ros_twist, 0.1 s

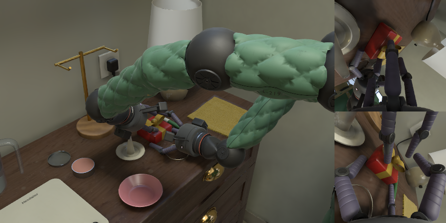R 664 130 37, 98 0 -18, 18 0 98, 102. L 686 153 62, 11 -76 -64, 90 -19 38, 45. Camera 109 744 652, 54 -63 -56, -75 -66 2

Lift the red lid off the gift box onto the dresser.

right_twist: {linear: {x: 0.000, y: 0.000, z: 0.000}, angular: {x: 0.00, y: 0.00, z: 0.00}}
right_gripper: {position: 0.097}
left_twist: {linear: {x: 0.000, y: 0.000, z: 0.000}, angular: {x: 0.00, y: 0.00, z: 0.00}}
left_gripper: {position: 0.020}
